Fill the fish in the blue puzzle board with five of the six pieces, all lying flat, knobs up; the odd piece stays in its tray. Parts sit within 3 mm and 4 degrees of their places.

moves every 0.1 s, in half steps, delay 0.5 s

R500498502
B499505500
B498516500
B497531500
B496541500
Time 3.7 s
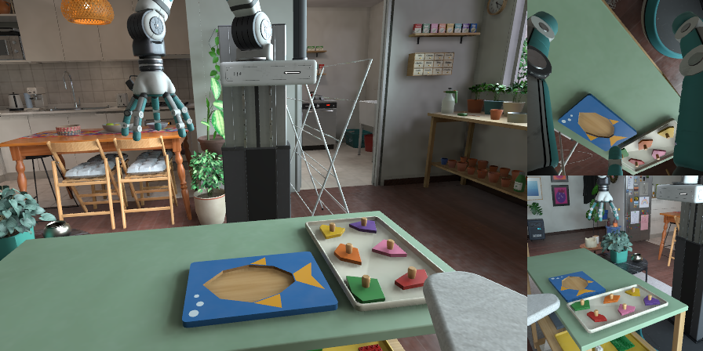C516 R434531461500600500600500502158t500410647i585472647m553573647r447573647l415472647e467387512

B495544500
B496538500
B497526500
B499511500
hold
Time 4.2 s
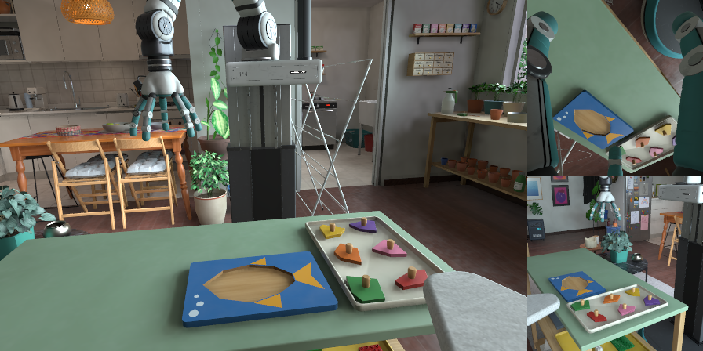C516 R448531463500600500600500502158t500410647i585472647m553573647r447573647l415472647e478386514

hold
hold
hold
hold
hold
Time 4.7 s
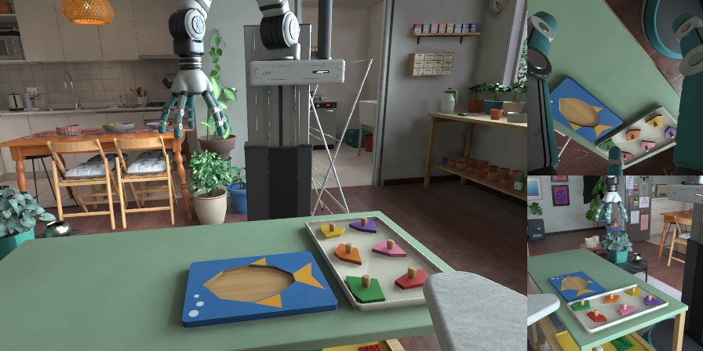C516 R457531464500600500600500502158t500410647i585472647m553573647r447573647l415472647e489387515

hold
hold
R500504502
R500516502e500518500
R500534502e500536500
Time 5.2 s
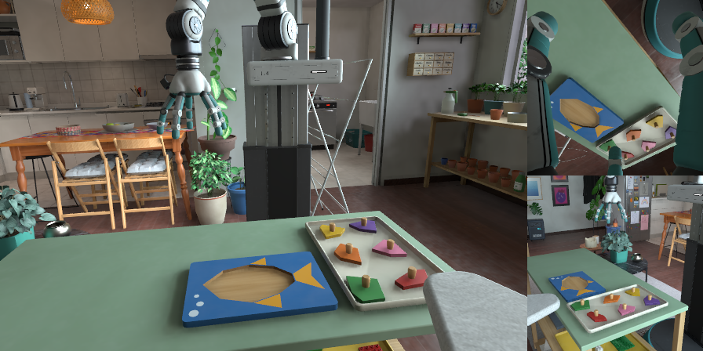C516 R457531464500600500600500502158t500410647i585472647m553573647r447573647l415472647e490387515

R500548504e498546498
R500550502e497546494
R500546502e498544496
R500538502e500540502
R500536504e502540504
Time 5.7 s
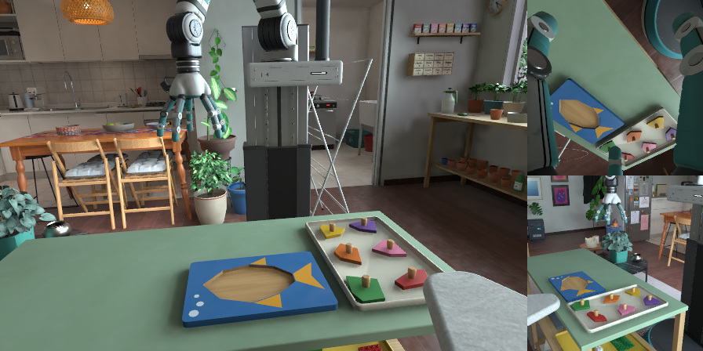C516 R456537464500600500600500502158t500410647i585472647m553573647r447573647l415472647e489391515

R500530504e505538507
R500518502e505526507
hold
hold
R500498502
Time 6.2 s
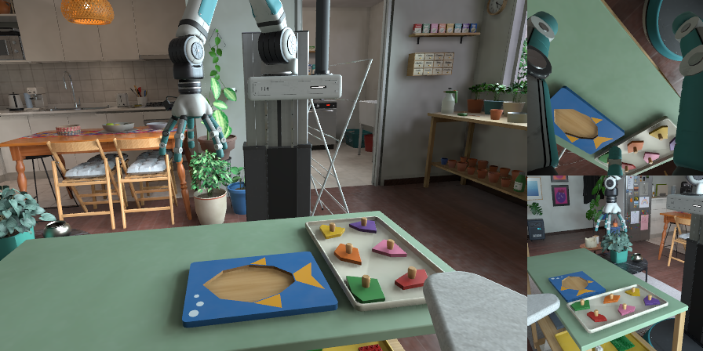C516 R456548464500600500600500502158t500410647i585472647m553573647r447573647l415472647e489402514

hold
Rt500501500i499500500l501500500
R512502497500506500500t500504500i496501500m498497500r502497500l504501500
R527506487500514500500t500507500i493502500m496494500r504494500l507502500
R547510474500524500500t500510500i491503500m494492500r506492500l509503500
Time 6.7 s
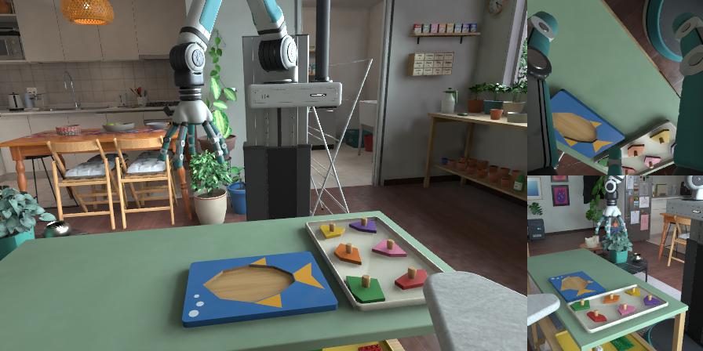C516 R456550464500600500600500502158t500410647i585472647m553573647r447573647l415472647e490406515

R566514464500530500500t500510500i490503500m494491500r506491500l510503500
R580518459500538500500t500508500i490503500m494491500r506491500l510503500
R589520454498544500500t500506500i490504500m494491500r506491500l510504500
R593520451498550500500t500505500i490504500m493491500r507491500l510504500
R593520449500554498500t500506500i490504500m493491500r507491500l510504500
R593520449500556498500t500507500i490503500m493491500r507491500l510503500
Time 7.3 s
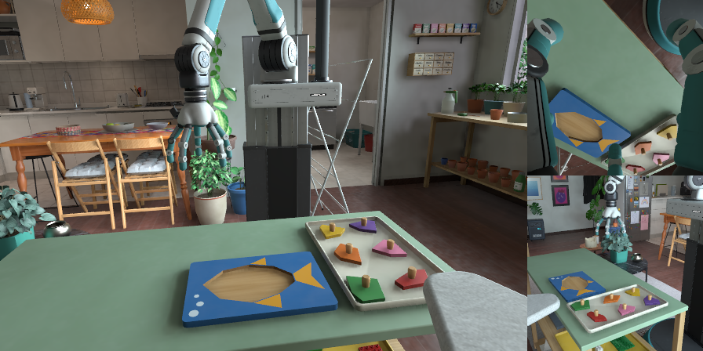C516 R466552459500600500599500486142t500421647i575475647m547564647r453564647l425475647e493407511

R593520449498558500500t500508500i489503500m494491500r506491500l511503500
R593520449498558500500t500508500i489503500m493491500r507491500l511503500
R593520449498556498500t500508500i489503500m493491500r507491500l511503500
R593522449500556498500t500509500i489504500m493491500r507491500l511504500
R593520449500558498500t500509500i489504500m493490500r507490500l511504500
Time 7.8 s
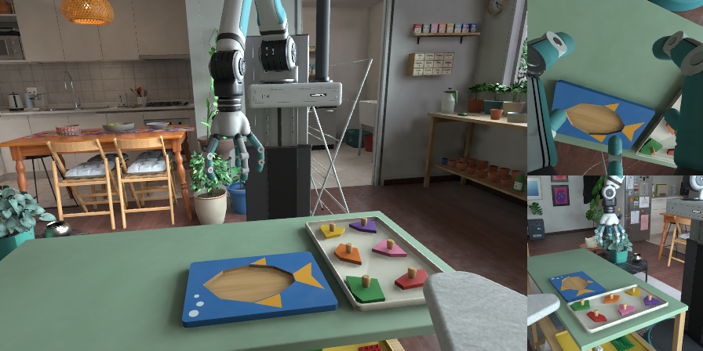C516 R488557447500600501585501448116t500430647i561480647m538552647r462552647l439480647e504411501

R591520449498558498500t500509500i489504500m493490500r507490500l511504500
R591520449498556498500t500510500i489504500m493490500r507490500l511504500
R591520451500556500500t500510500i489504500m493490500r507490500l511504500
R593520449500558500500t500511499i494502499m496495499r504495499l506502499
R593520449498558498500t500511499i494502499m497496499r503496499l506502499
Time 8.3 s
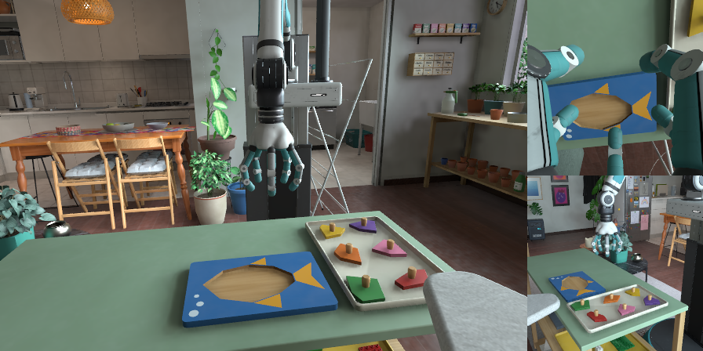C516 R516564431499600501543501410082t500445647i544486647m527537647r473537647l456486647e517419492

R591520449498556498500t500511500
R591520449498556498500t500501499m498498499r502498499
R591520449498558498500t500507497i487504495m491488495r509488495l513504495
R591520449498554500500t500502500i499500500m500499500r500499500l501500500
R591520449500550500500l498499501
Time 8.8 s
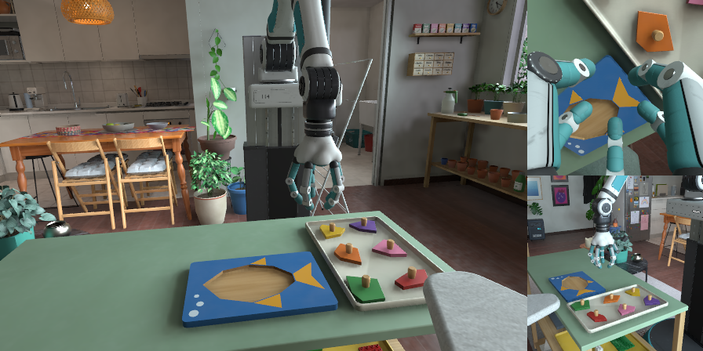C516 R541570417499600501491501400053t500460646i531490647m519526646r481526646l469490647e530431484

R585524454500544498500t500501502
R574530459498538498500t500502499i498501499m499499499r501499499l502501499
R555536470498530498500t500510495i485505493m491488493r509488493l515505493
R538538480498522498500t500502501i502499501m501501501r499501501l499500501
R519534488498512498500t500503500i498500500m498498500r502498500l502501500
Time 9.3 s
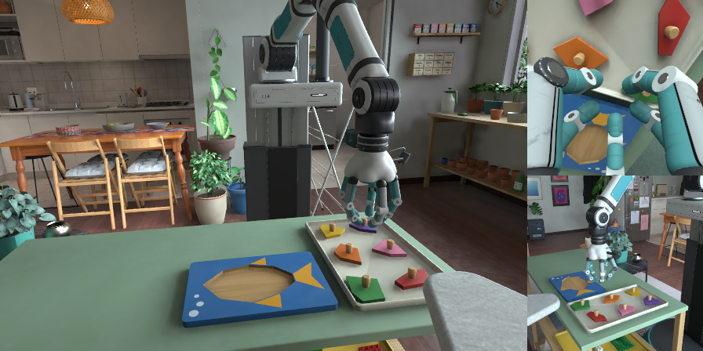C516 R566576403499600501444500417041t500468646i525492645m516521645r484521645l474492645e543448478

R508526497t500496503i509497504m505508504r495508504l491497504
R502514500
hold
R498498502500500500500
hold
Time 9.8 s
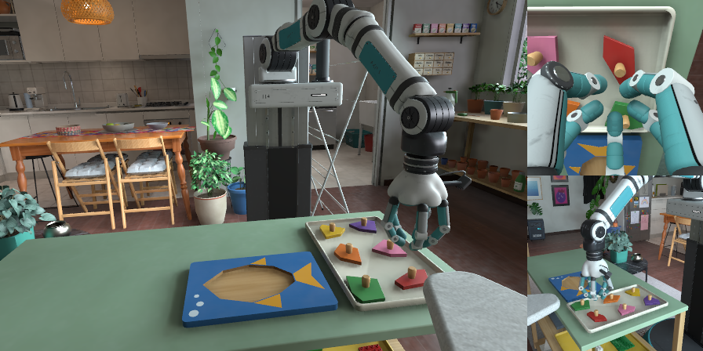C516 R580585395500600501425500433035t500472646i523492645m514519645r486519645l477493645e549468476

Rt500501500i499500500m500499500r500499500l501500500
R496510502t500502499i498501499m499498499r501498499l502501499
R494524503t500506498i493502497m496494497r504494497l507502497
R494534503t500502500i499500500m499499500r501499500l502500500
R496536502t500503501i498501501m499498501r501498501l503501501
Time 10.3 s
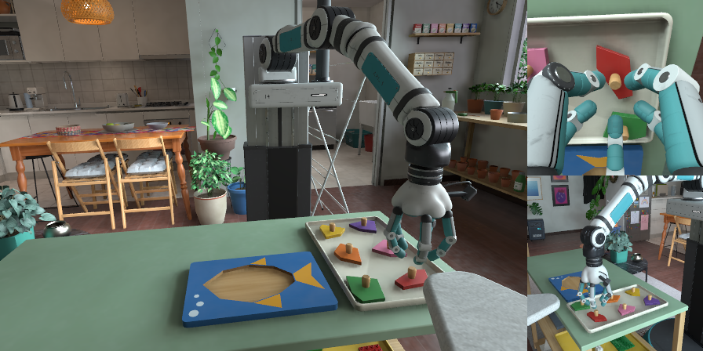C516 R580587395500600500425500434043t500470647i528491646m517524646r483524646l472491647e549470476

R498532502t500503501i499500502m499499502r501499502
R498524502t500505501i497501501m498497501r502497501l504501501
R498514502t500507500i494502500m496495500r504495500l506502500
R498508502t500506500i491503500m495493500r505493500l509503500
R498502502t500506500i495502500m495494500r503496500l506502500
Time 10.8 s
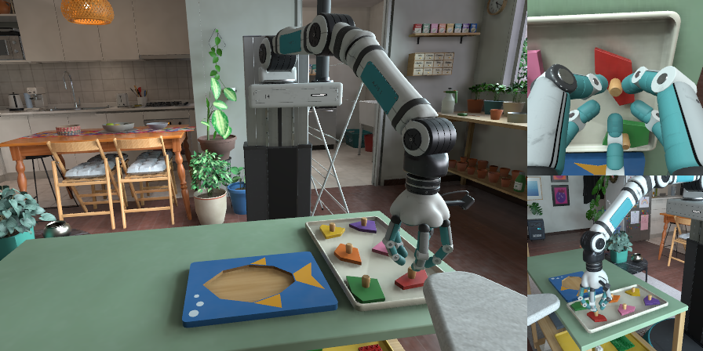C516 R580594395500600501425500434037t500474646i525492646m516521646r484521646l475492646e549476475

Rt500506500i495502500r503496500l506502500
R498498502t500503499i497501499m498497499r502497499l502501499
Rt500504498i493502497m497495497r504494497l507502497
Rt500508495i487504493m493489493r508490493l512504493
Rt500509495i487504493m492489493r508489493l513504493
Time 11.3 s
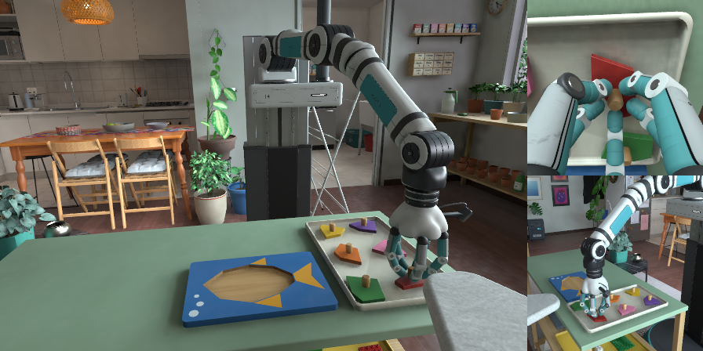C516 R580599395500600500425500433019t500483647i517495647m510514647r489515647l484495647e549480475

hold
R498494502i488504493l512504493
R498486502i487505493m492489493
R498476502l513504493
R498464502t500509495i487505492l513505492
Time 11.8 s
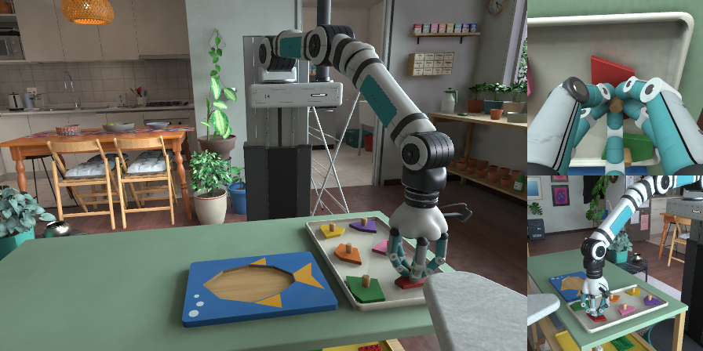C516 R580599395500600500425500433011t500487646i513495646m508512646r492511645l488496646e549480475

R498456502m492488492r508490493
R498458502i486505492l514505492
R498468502i486505491r508489492l514505491
R498482502m492487491r509489492l515505491
Rt500510495i485505491m491487491r509488492
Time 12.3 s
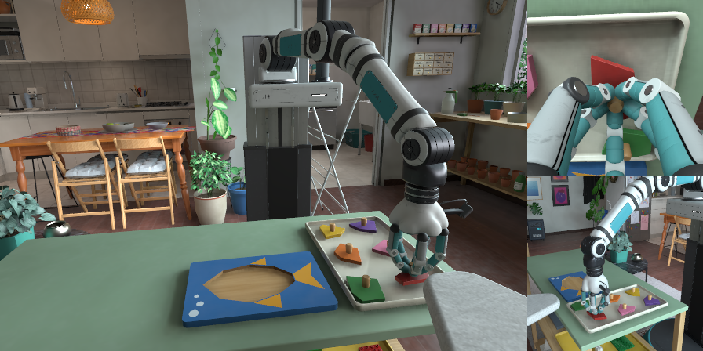C516 R580593395500600500425500433011t500487646i513496646m508512646r492511645l488496646e549476475

hold
Rt500510494i484505490r509488491l516505490
Ri484506490m491486490
Rt500511494r509487491
R496494504m490486490
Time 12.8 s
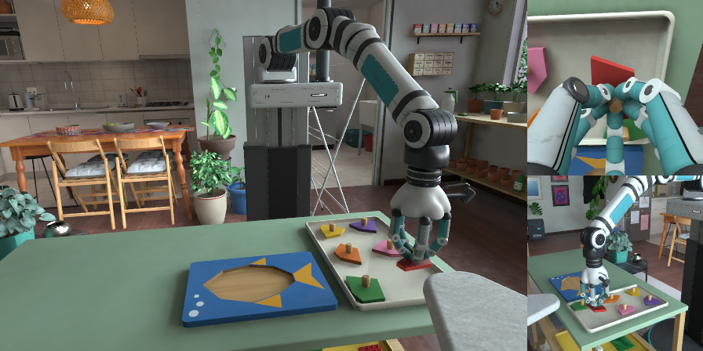C516 R580588395500600500425500433011t500487646i513496646m508512646r492511646l488496646e549470476

Ri483506489
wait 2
R478494502500498500500
R456492503500494500500
R430488504500492500500
R414486506500492500500
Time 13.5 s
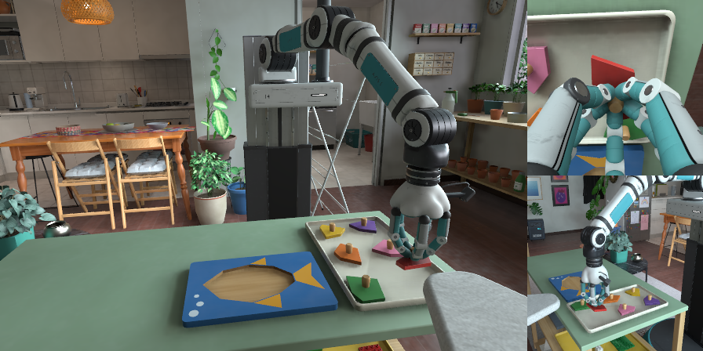C516 R579588395500600500425500433011t500487646i513496646m508512646r492511646l488496646e549470476

R398484506500492500500
R388486507500492500500
R382490505500490500500
R384494505500490500500
R384496507500490500500
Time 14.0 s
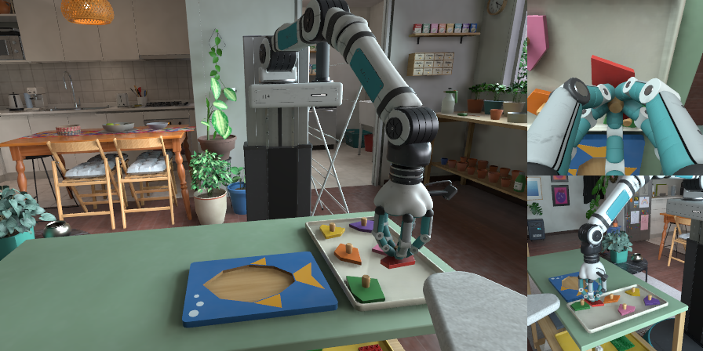C516 R564586396500600500429500429011t500487646i513496646m508512646r492511646l488496646e543463475

R384496507500488500500
R384496505500488500500m491485490r510487490l517505489
R384498505500488502500
R382498507500490502500
R384498507500490500500
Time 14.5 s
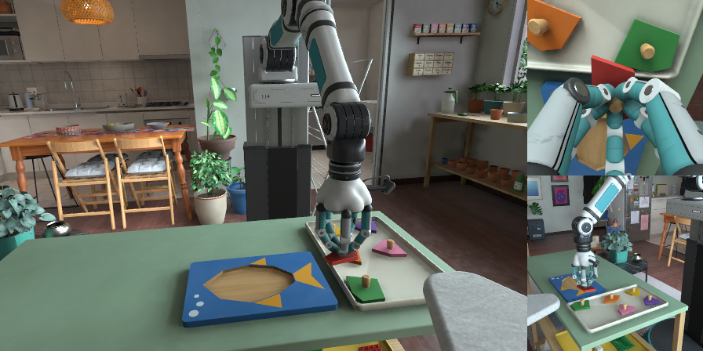C516 R533584397500600500436500423011t500487646i513496646m508512646r492511646l488496646e527454473

R390498507500492500500
R400500505500494500500
R412504504500494502500t500510494m492485490r510488491l515506490
R422510505500494502500
R438520503498494500500
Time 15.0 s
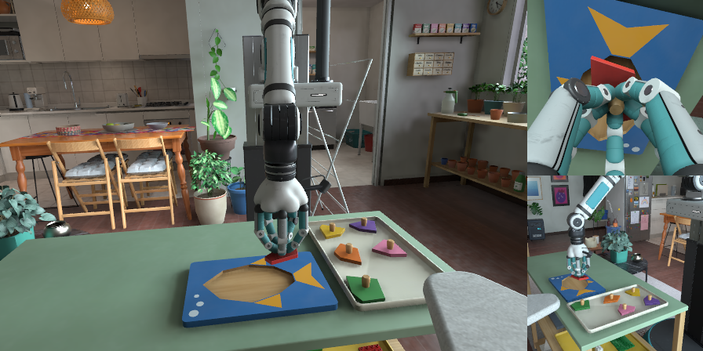C516 R505584398500600500444500417010t500488646i512495646m508512646r492510645l489496645e511453473

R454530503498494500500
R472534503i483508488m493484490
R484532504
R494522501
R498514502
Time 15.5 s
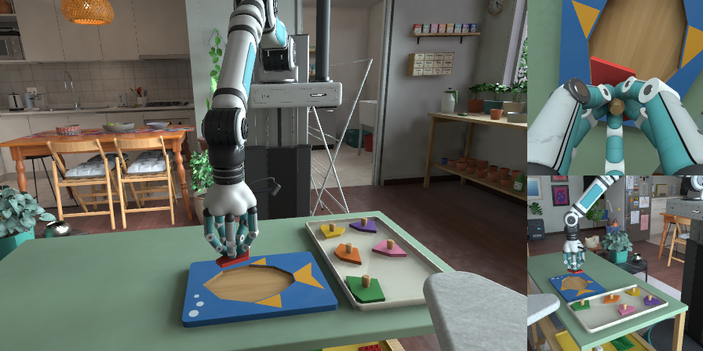C516 R483587398500600500449500414010t500488646i512495646m508512646r492510645l489496645e499457474

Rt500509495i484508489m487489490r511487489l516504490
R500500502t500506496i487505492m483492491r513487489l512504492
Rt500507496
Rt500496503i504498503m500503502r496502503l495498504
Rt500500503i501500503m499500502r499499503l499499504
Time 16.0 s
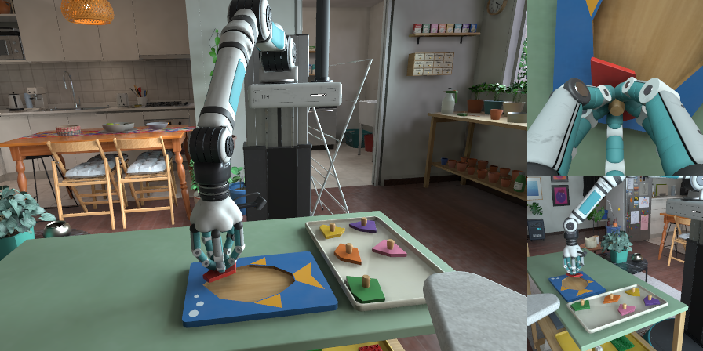C516 R479594398500600500450500413010t500492643i509496644m514505645r489510646l492497644e497464473

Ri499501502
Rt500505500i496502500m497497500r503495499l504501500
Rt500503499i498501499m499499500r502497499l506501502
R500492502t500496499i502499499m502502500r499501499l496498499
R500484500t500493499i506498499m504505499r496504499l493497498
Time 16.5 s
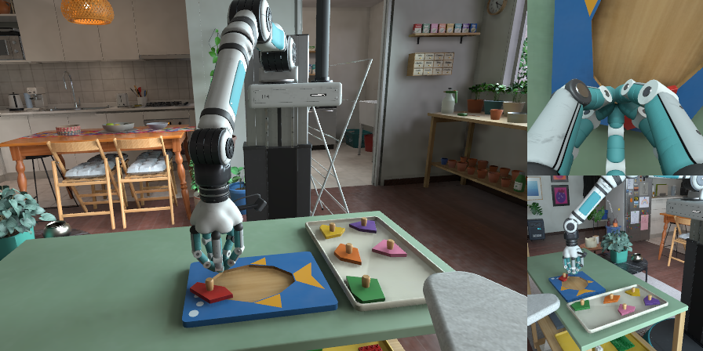C516 R479595398500600500450500413009t500488646i512496646m507510646r492511647l489497646e497464473

R498478498500506500500t500490499i508497499m505508499r494507498l489496497
R498476496500514500500t500489500i510497500m507510500r493509500l488496499
R497474490500524500500t500489500i511497500m507510500r493510500l488496500
R494472485500534500500t500491500i510497500m506508500r494508500l490497500
R492476479500542500500
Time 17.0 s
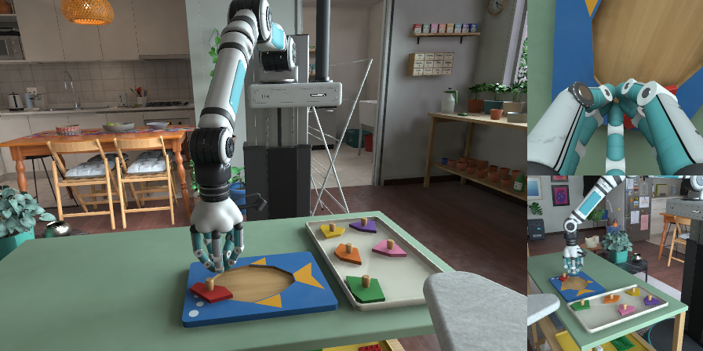C516 R479593398500600500450500413012t500486647i513495647m508511647r492512647l489496648e497463473

R491480475500550500500r498503500
R491486473500550500500
R491490473500544500500
R492496479500534500500
R494496485498522500500
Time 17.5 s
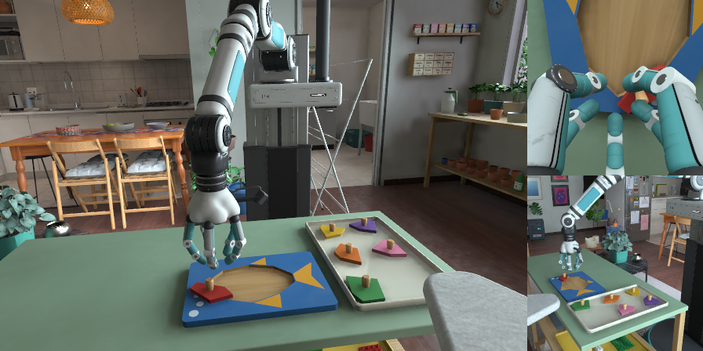C516 R477587394500600500427500432042t500471647i528491646m517523646r483523646l473491647e497462473

R495496489498512500500
R495496491
R497498494
hold
hold
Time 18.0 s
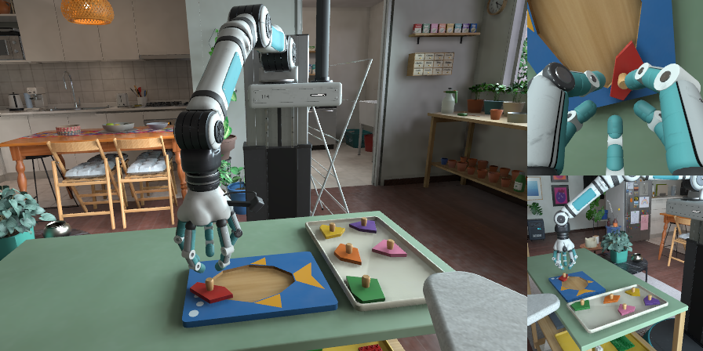C516 R476585388500600500409500458043t500470647i528491646m517524646r483524646l472491647e496469473

R500498502
hold
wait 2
R500498502
hold
hold
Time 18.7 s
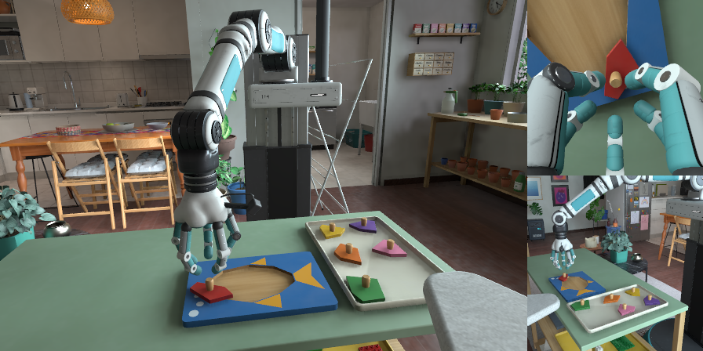C516 R475585386500600500409500459043t500470647i528491646m517524646r483524646l472491647e496471472

R502514502t500503500i498501500m499498500r501498500l503501500
R502530502t500505500i496501500m497496500r503496500l505501500
R502540502t500505500i496501500
R500536500t500505500i496501500m497496500r503496500l505501500
R500530502t500505500i496501500m497496500r503496500l505502500
R500522504t500506500i494502500m497495500r504495500l506502500
R500514504t500505500i492503500m495494500r505493500l505502500
R500508502t500505500i490503500m497496500r503496500l505502500
Rt500505500i495502500m497496500r503496500l505502500
